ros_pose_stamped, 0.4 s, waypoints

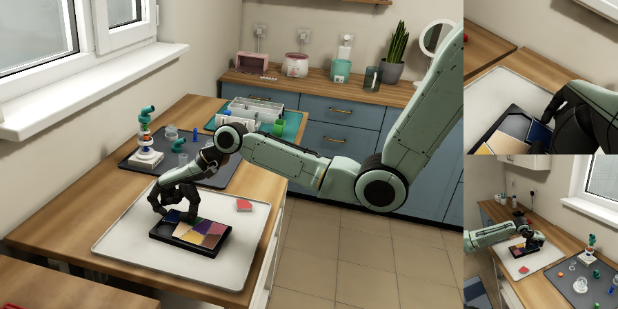R 598 203 843, -7 17 -98, 93 37 0, 20, tips 22 29 129, 23 81 131, 8 55 76, -13 52 68. Camera 12 751 1450, 53 -71 -46, -78 -63 6
pose: {position: {x: 0.5982, y: 0.2029, z: 0.8430}, orientation: {x: -0.560, y: -0.824, z: -0.051, w: 0.076}}
gripper: {position: 0.0195}
thumb: {thumb_x: 0.0221, thumb_y: 0.0293, thumb_z: 0.1291}
index: {index_x: 0.0228, index_y: 0.0814, index_z: 0.1312}
middle: {middle_x: 0.0082, middle_y: 0.0545, middle_z: 0.0761}
ring: {ring_x: -0.0134, ring_y: 0.0521, ring_z: 0.0677}

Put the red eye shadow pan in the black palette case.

pose: {position: {x: 0.5982, y: 0.2029, z: 0.8429}, orientation: {x: -0.560, y: -0.824, z: -0.051, w: 0.076}}
gripper: {position: 0.0233}
thumb: {thumb_x: 0.0221, thumb_y: 0.0268, thumb_z: 0.1291}
index: {index_x: 0.0226, index_y: 0.0854, index_z: 0.1302}
middle: {middle_x: 0.0082, middle_y: 0.0537, middle_z: 0.0869}
ring: {ring_x: -0.0133, ring_y: 0.0496, ring_z: 0.0772}
